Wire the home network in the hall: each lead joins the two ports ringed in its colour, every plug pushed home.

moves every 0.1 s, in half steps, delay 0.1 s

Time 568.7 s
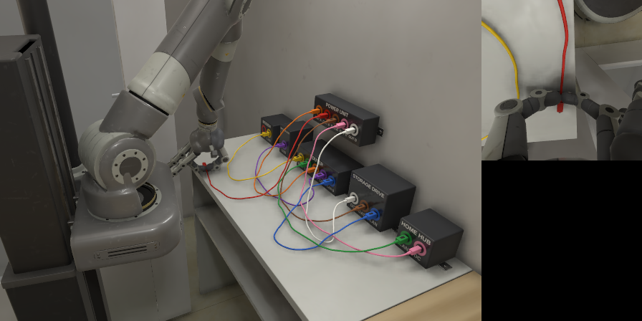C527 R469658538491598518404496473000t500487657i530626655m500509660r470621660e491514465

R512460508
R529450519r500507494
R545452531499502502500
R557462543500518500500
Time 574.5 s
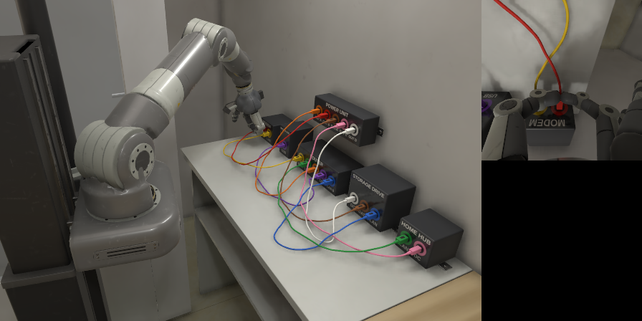C527 R513648599524596514458497591001t500486657i530626656m500509659r470625657e477544500

R499500493t500491500m500514500
Rt500492501i500499501m500504500r500501499
Rt500494501m500499501
R497500501
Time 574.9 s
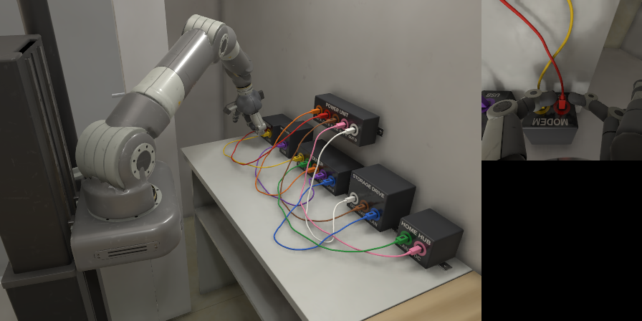C527 R514648598524596514457497590019t500478657i530625657m500521660r470624658e477543499

R498498499t500491501m500504500
R493480497t500482501m500513500
R489456491t500476506m500521509
R484430477t500480515m500520516
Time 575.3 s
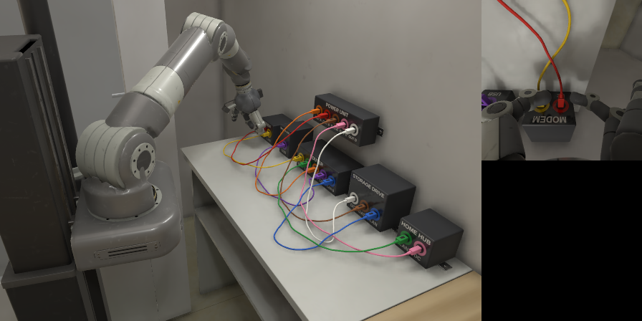C527 R512643597524596515457497590046t500462659i530625657m500531663r470624658e476539498

R482418463t500484516m500515513
R479412449497500503500t500492512m500511509
R478414437496500505500m500506504
R478418431496500505500
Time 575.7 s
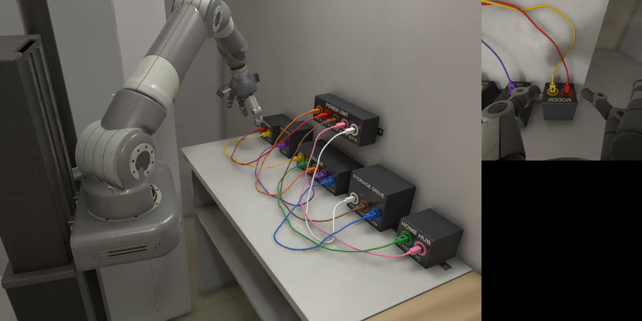C527 R507625587523596514457497590081t500446677i530625657m500550678r470624658e473522487

R483422426496500505500
R491426419495500506500
R500434412495502506500
R508442409495502506500
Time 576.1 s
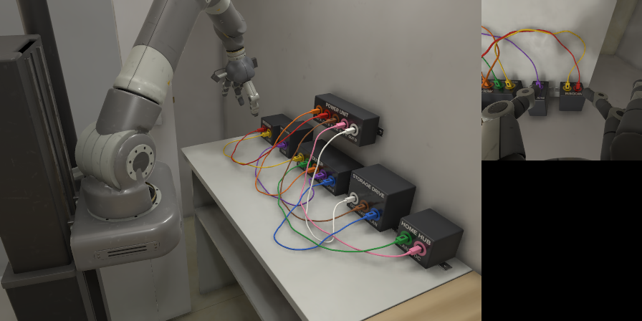C527 R505608569519597512457497590080t500447676i530625657m500550678r470624658e471506470

R514450405493500506500
R522456402492500507500
R526460400494500508500
R528462399495500506500
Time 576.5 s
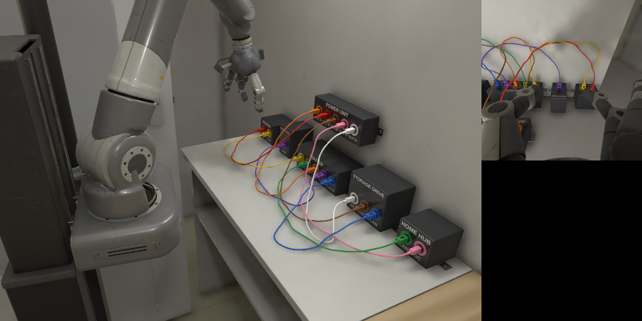C527 R509598548515598509457498590080t500447676i530625657m500550678r470624658e468496454

R527460400495500506500
R527460400493500506500
R527462400493500506500
R527464400495502506500
